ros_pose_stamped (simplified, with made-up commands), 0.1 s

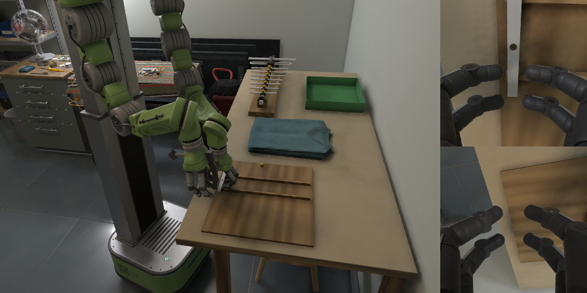R 525 -285 163, 19 3 -98, -15 99 0, 23, tips 18 -19 146, 18 20 147, -18 19 147, -18 -19 146. L 471 -115 29, -1 0 -100, 96 29 0, 20, tips 18 18 131, 18 -18 131, -18 -18 130, -18 18 131. Base. Camera 973 -942 827, -43 72 -54, 87 49 -4
right_pose: {position: {x: 0.5253, y: -0.2845, z: 0.1627}, orientation: {x: -0.077, y: 0.992, z: 0.006, w: 0.097}}
right_gripper: {position: 0.0226}
right_thumb: {thumb_x: 0.0183, thumb_y: -0.0190, thumb_z: 0.1465}
right_index: {index_x: 0.0184, index_y: 0.0196, index_z: 0.1465}
right_middle: {middle_x: -0.0184, middle_y: 0.0192, middle_z: 0.1468}
right_ring: {ring_x: -0.0184, ring_y: -0.0192, ring_z: 0.1464}
left_pose: {position: {x: 0.4709, y: -0.1152, z: 0.0287}, orientation: {x: -0.597, y: -0.802, z: 0.000, w: 0.004}}
left_gripper: {position: 0.0203}
left_thumb: {thumb_x: 0.0184, thumb_y: 0.0183, thumb_z: 0.1307}
left_index: {index_x: 0.0184, index_y: -0.0180, index_z: 0.1306}
left_middle: {middle_x: -0.0184, middle_y: -0.0177, middle_z: 0.1302}
left_ring: {ring_x: -0.0184, ring_y: 0.0180, ring_z: 0.1306}
base: {forward: 0.0000, left: 0.0000, turn_left: 0.000}

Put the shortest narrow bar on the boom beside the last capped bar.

right_pose: {position: {x: 0.5252, y: -0.2848, z: 0.1626}, orientation: {x: -0.077, y: 0.992, z: 0.006, w: 0.096}}
right_gripper: {position: 0.0229}
right_thumb: {thumb_x: 0.0183, thumb_y: -0.0186, thumb_z: 0.1462}
right_index: {index_x: 0.0184, index_y: 0.0197, index_z: 0.1468}
right_middle: {middle_x: -0.0184, middle_y: 0.0195, middle_z: 0.1468}
right_ring: {ring_x: -0.0184, ring_y: -0.0193, ring_z: 0.1463}
left_pose: {position: {x: 0.4707, y: -0.1163, z: 0.0158}, orientation: {x: -0.598, y: -0.802, z: 0.000, w: -0.001}}
left_gripper: {position: 0.0199}
left_index: {index_x: 0.0184, index_y: -0.0177, index_z: 0.1304}
left_middle: {middle_x: -0.0184, middle_y: -0.0178, middle_z: 0.1301}
left_ring: {ring_x: -0.0184, ring_y: 0.0181, ring_z: 0.1305}
base: {forward: 0.0000, left: -0.0001, turn_left: 0.000}
